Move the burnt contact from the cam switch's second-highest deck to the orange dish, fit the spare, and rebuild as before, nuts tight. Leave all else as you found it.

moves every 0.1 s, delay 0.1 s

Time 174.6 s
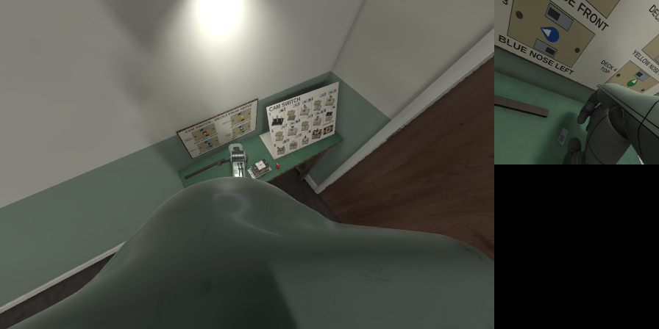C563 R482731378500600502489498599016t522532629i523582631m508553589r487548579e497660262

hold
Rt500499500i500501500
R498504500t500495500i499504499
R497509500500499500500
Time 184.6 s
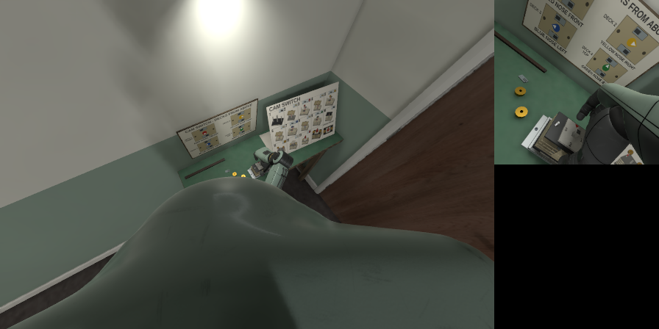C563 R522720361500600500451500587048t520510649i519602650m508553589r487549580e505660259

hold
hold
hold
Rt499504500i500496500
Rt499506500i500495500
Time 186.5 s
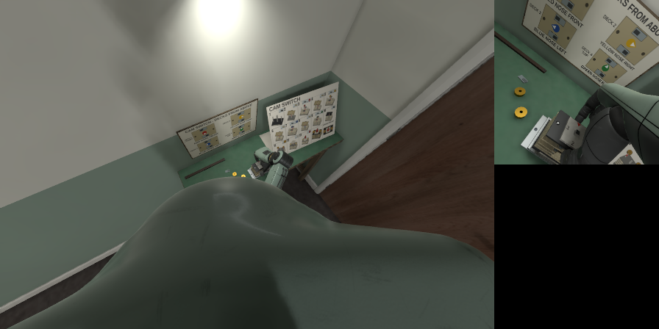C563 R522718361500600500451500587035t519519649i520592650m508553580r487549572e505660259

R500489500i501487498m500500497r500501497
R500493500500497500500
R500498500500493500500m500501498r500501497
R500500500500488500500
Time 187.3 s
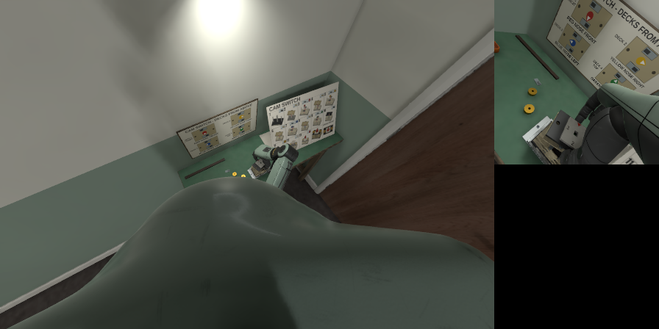C563 R521714361500600500428500570035t520519649i519592650m508554576r487551567e508659265

R500499500499481501500
R500499500499483500500
R500499500500486500500
R500495500500492500500
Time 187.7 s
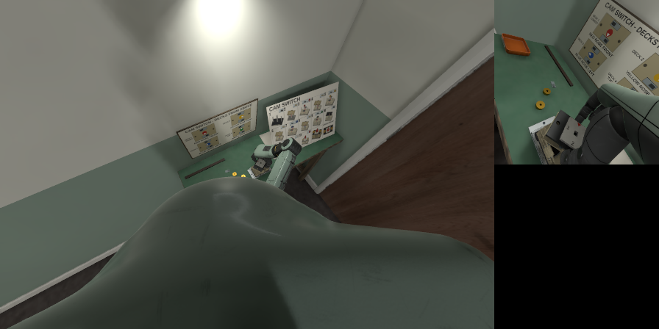C563 R521714361500600500412500547035t520519649i519592650m508554576r487551567e512656273

R500490500
R500488499
R500488500
R500493500
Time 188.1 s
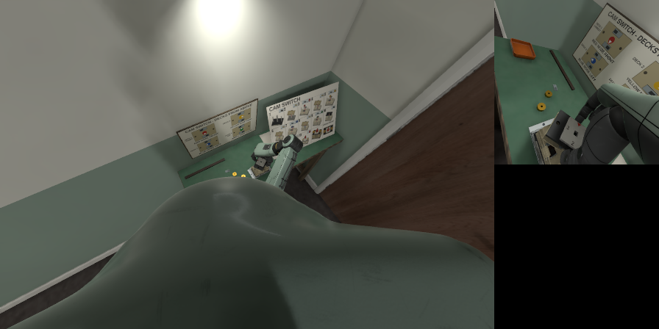C563 R522710361500600500410500543035t520519649i519592650m508554576r487551567e513656275

hold
hold
hold
R500499500
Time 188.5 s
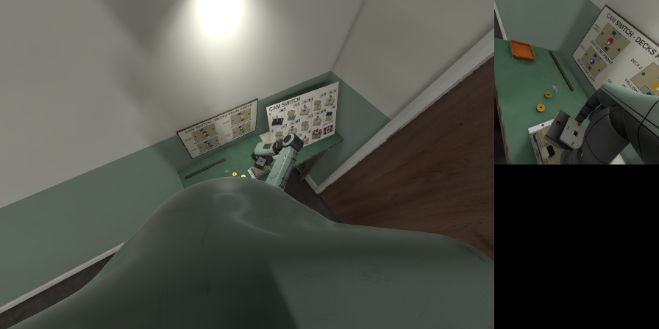C563 R521709361500600500410500544035t520519649i519592650m508554576r487551567e513656275

R500497500
R499494502500502500500
R497492506500505500500
R493494511500507500500
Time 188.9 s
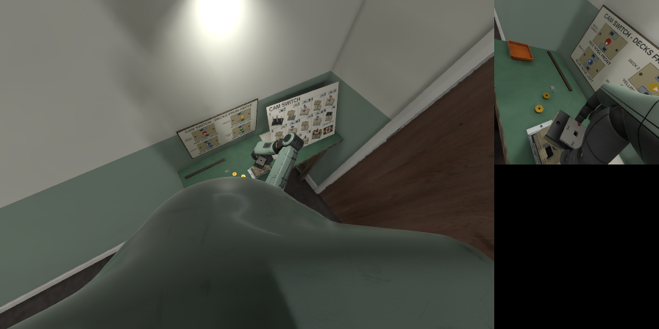C563 R521707362500600500411500546035t520519649i519592650m508554576r487551567e513656275

R490499516500508500500
R488506520500510500500
R487512522500512500500
R487515522501512500500
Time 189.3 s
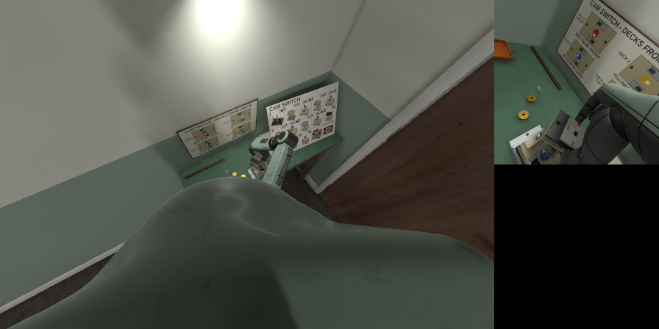C563 R517708370500600499418500558035t520519649i519592650m508554576r487551567e512655277

R487517521501512500500
R488519520501512500500
R488520520501512500500
R489522519501513500500
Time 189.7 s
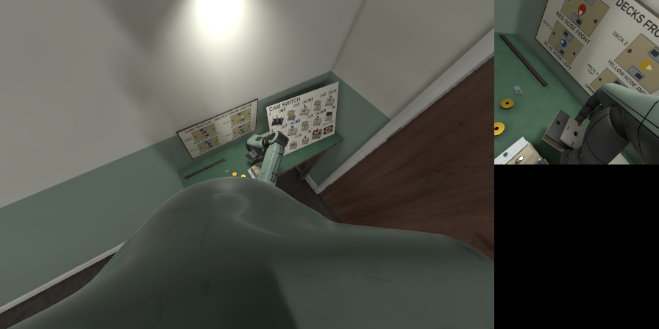C563 R511716379500600499430500572035t520519649i519592650m508554576r487551567e510655280

R491523517501513500500
R492523513501512499500
R494522509502510499500
R496520505502507500500
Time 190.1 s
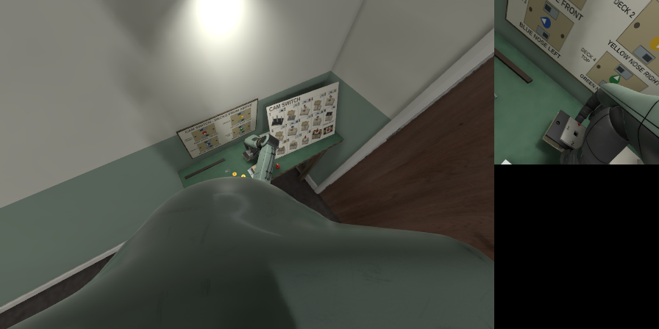C563 R507727386500600499445501584035t520519649i519592650m508554576r487551567e508654282

R499516502501505500500
R500512501
R500508500
R500504499
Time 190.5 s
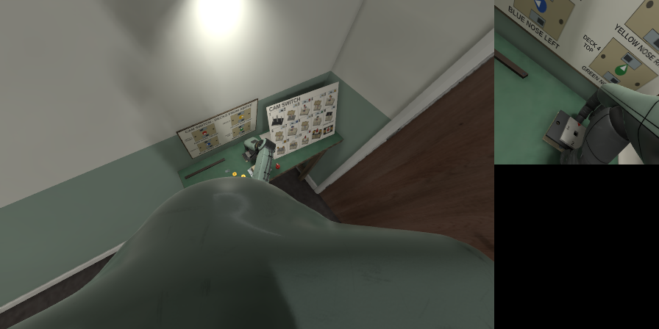C563 R507733387500600500450500587035t520519649i519592650m508554576r487551567e507654283

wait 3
Rt500508499i501493499
Rt500501500i500499500
Rt500499500i500501500
R500499500
R500493500t500499500i500501500
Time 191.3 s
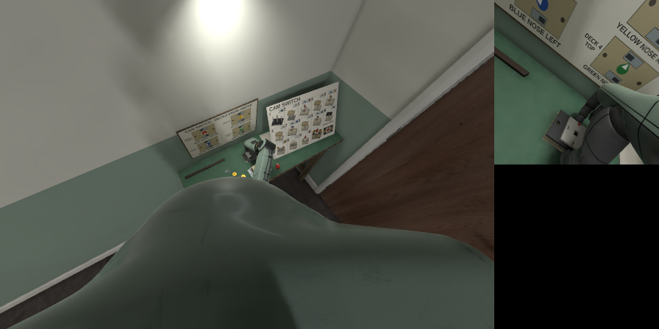C563 R507734387500600500450500587037t519517649i519594650m508554576r487551567e507654283

R500487500t500499500
R500484500t500496500i500504500m500499503r500499502
R499486500t500493500i500508500m500499507r500499506
R499492500t500495500m500500507r500499506
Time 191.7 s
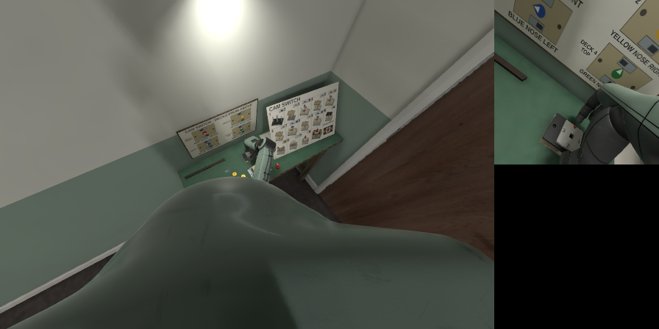C563 R507729387500600500450500587040t519516649i519595650m508554577r487551568e507654281

Rm500500507r500499507
Ri500501500m500500506r500499506
Rm500499505r500499505
R500498500t500503500i500498500m500500504
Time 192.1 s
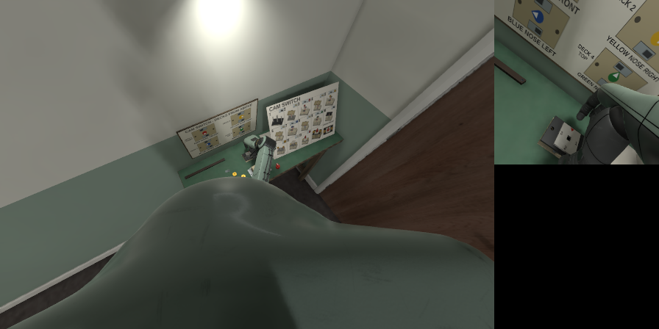C563 R507727387500600500450500587048t520511649i519602650m508553586r487549577e507655281

R500492500t500506500i500495500r500500502
R501487499500502500500t500509500i500492500r500500501
R502486497500507500500t500511500i500490500
R503487494500513500500t500511500i501489500
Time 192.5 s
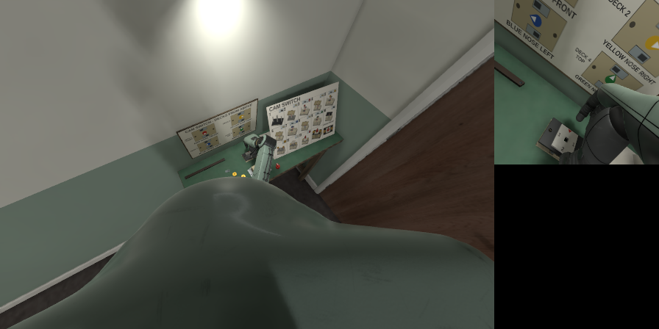C563 R507724387500600500451500587040t520516649i519597650m508553590r487548580e506655280

R505488489500520500500t500510500i501489500
R508487485501525500500t500509500i501489500
R510487481501528500500t500509500i501489500
R511488480501529500500t500510500i501489500
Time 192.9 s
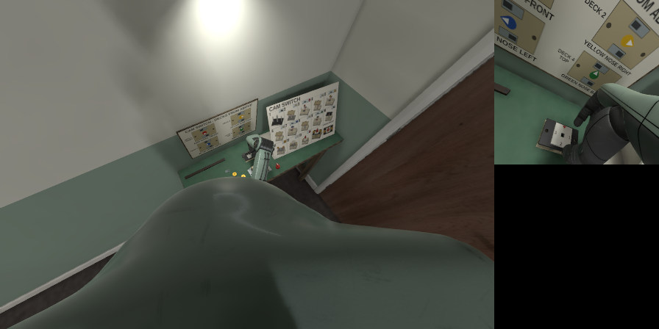C563 R509718383500600501478499598020t519529649i520583650m508553590r487548580e503658269

R512490480501529500500t500509500i500495500
R512491480501529500500t500504500i500496500
R511492479500529499500t500500499
R512493478500529499500t500504499i501493499m500500498r500500499
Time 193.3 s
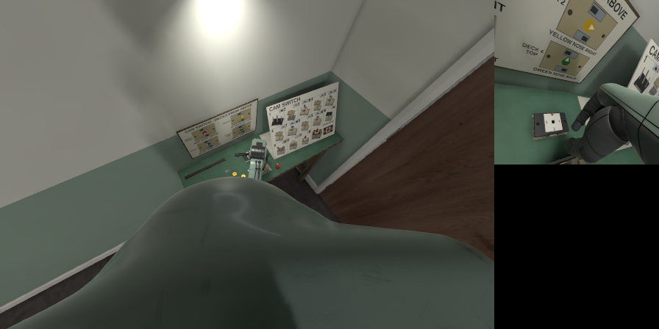C563 R514713374500600503523497597005t520539649i521574650m508553590r487548580e500661256

R512494479500529499500t500501500i500499500m499500500r499500500
R512496479500529499500t500502500i500497499m499500500r500500499
R512498478500529499500t500499500i500503500r500500501
R512500479499528499500
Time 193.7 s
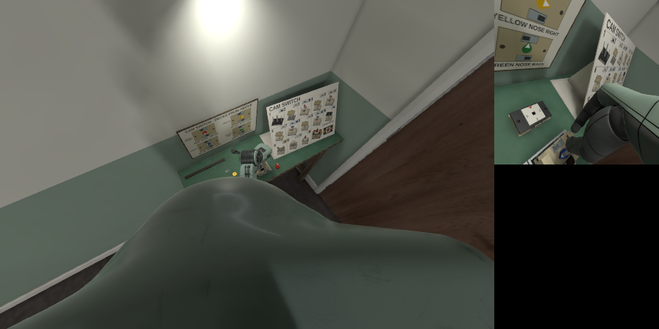C563 R520710364502600504563496577002t520541648i521570650m508553589r486548579e499661250

R511504481499527499500
R510508484499525498500
R506510490499519499500
R502509495499512499500
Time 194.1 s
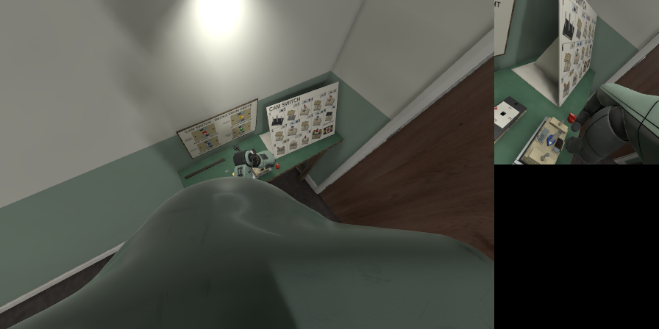C563 R525711356504600503589495545003t520540648i522572650m507553590r487548580e498661250

R500505499499506499500
R500502500
hold
hold
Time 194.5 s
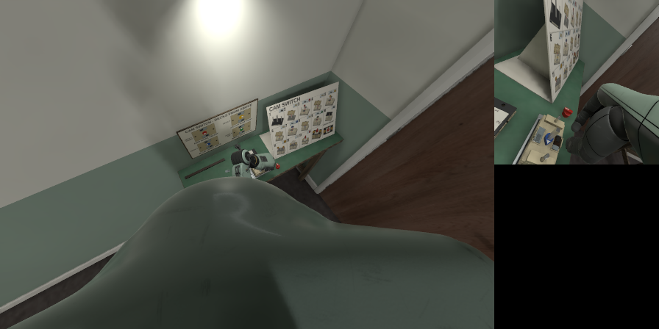C563 R525714354505600502594494534003t520540648i522572650m507553590r487548580e498661252

hold
hold
R500500500500499500500
hold
hold
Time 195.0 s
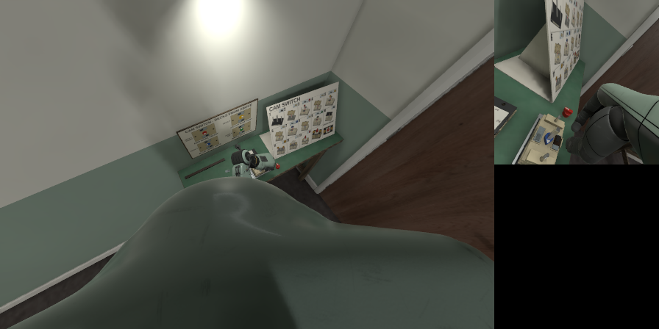C563 R525714354505600502593494535003t520540648i522572650m507553590r487548580e498661252

R499505502
R499511504
R499515505500501500500
R499516505
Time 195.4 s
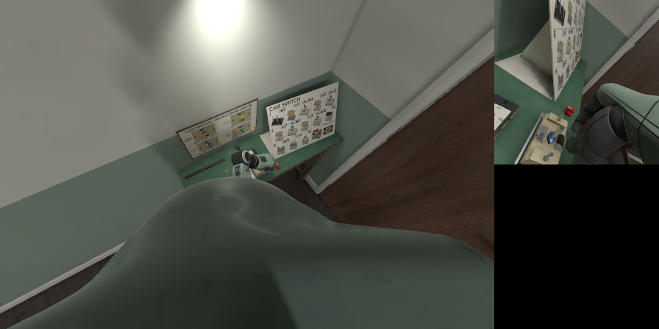C563 R525717355505600502593494535003t520540648i522572650m507553590r487548580e498661253

R499513503
R500510501
R500507500
R500505499
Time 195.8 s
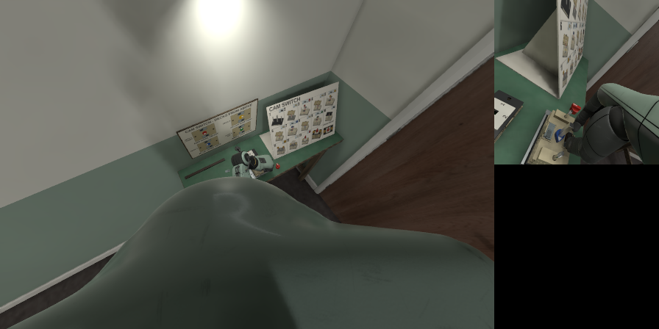C563 R525723357505600502594494534003t520540648i522572650m507553590r487548580e498661255

hold
R500501500
Rt500500501
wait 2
Rt500504500i500497501
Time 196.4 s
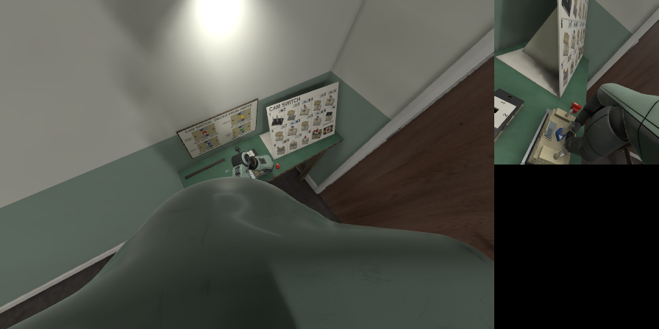C563 R525723357505600502594494534003t520541649i522572650m507553590r487548580e498661255

Rt500506500
Ri500495500
R499500500t500501500i501493500
hold
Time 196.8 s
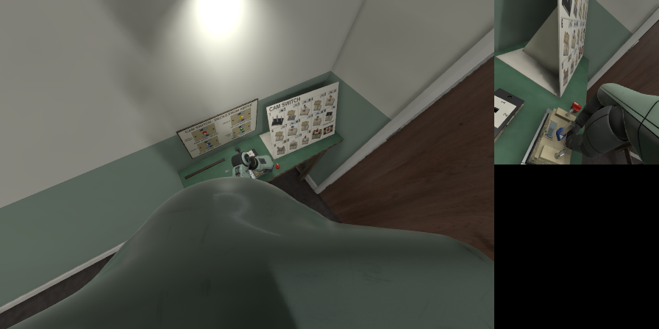C563 R525724356505600502594494534000t519544649i522568651m507553590r487548580e498661255

R499500499t500504499i500497499r500500499
Rt501509498i501493497m501499497r500500497
Ri501495498m501500496r500500496
Rt500508498m500500496r500500496
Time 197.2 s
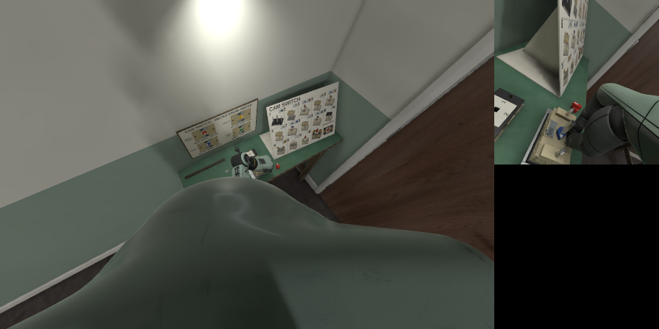C563 R524724356505600502594494534000t520546649i523560650m508552588r487548578e498661255

Rt500507499m500500497r500501497
Rt500510498i500496499m500500497r500501497
Rt500505499i500501500m500499500r500501500
Rt500510498i500496499m500500502r500500502
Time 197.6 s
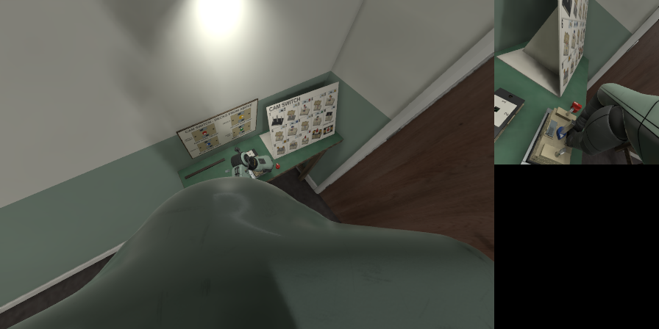C563 R524724356505600502594494534000t519546650i523561650m508553583r486549574e498661255

Rm500500501r500500501
Rm500500499r500500499
R500500500m500500498
Rm500500498r500500498
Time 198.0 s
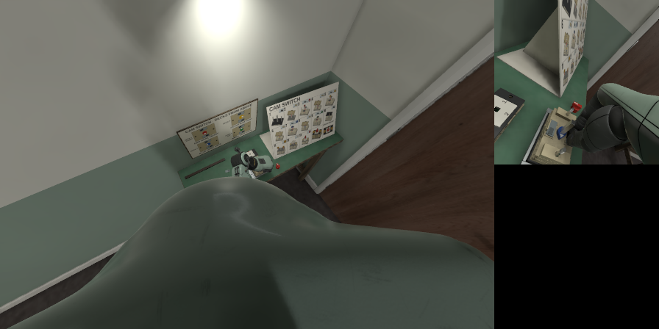C563 R524723356505600502594494534000t519547650i522562650m508552584r487550575e498661255

R501499500
R501497500i501494498
R501490500t501509497m500500499
R501483499
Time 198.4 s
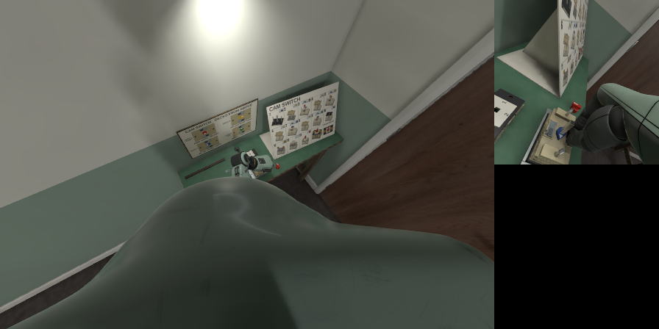C563 R524722356505600502594494534000t519548650i522563650m508552583r487549573e498661255

R502481496
R502483494t501504499i501496499m500500502r500500501
R501490496r500500502
R501497499m500500503r500499503
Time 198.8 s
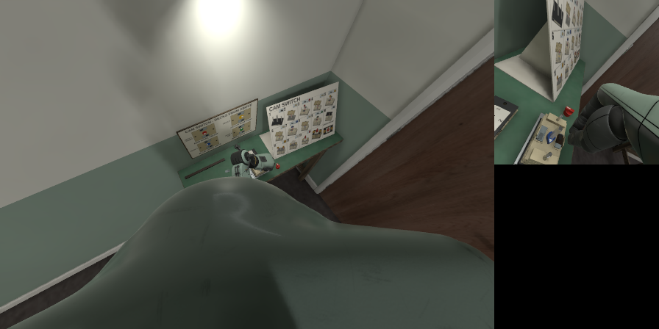C563 R525714354505600502594494534000t519549649i522564651m508552583r487549574e498661253

Rt500503499i500496499m500500503
Rr500500502
Rm500500502
Rr500500501
hold
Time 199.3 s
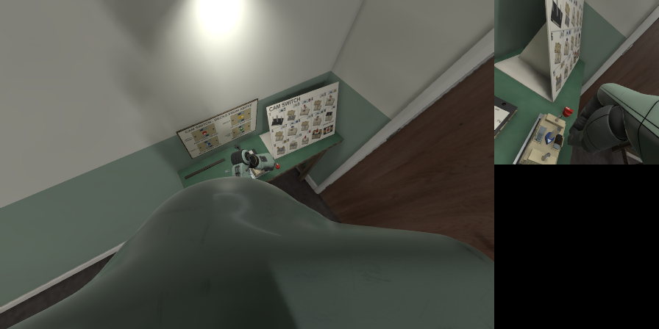C563 R525714354505600502594494534000t519548649i522564651m508552587r487549577e498661252

Ri501497499
hold
Rt500502499i500499500r500500501
Rt501502499i500501500m500500501
Rm500500502r500500502
Rt500502499i500501500
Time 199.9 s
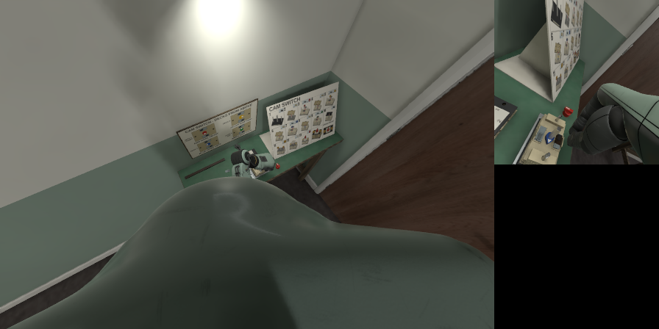C563 R525714354505600502594494534000t519547649i523562650m508552588r487549578e498661253

Rt500499499i499505501
Rt500495499i499510501
Rt500493499i498514501
Ri499510500
Rt500497500
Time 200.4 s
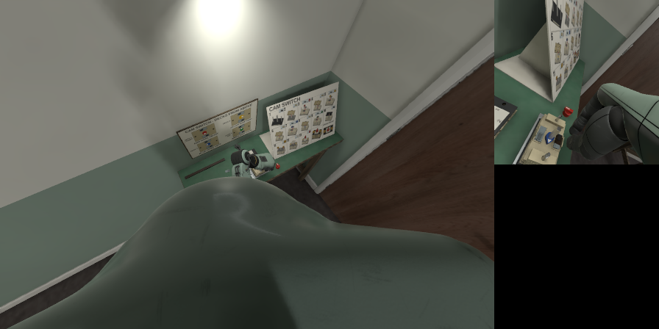C563 R525714354505600502594494534000t519542648i522568652m508552589r487549579e498661253

hold
R500503501t501501500
R500510504
R500516505
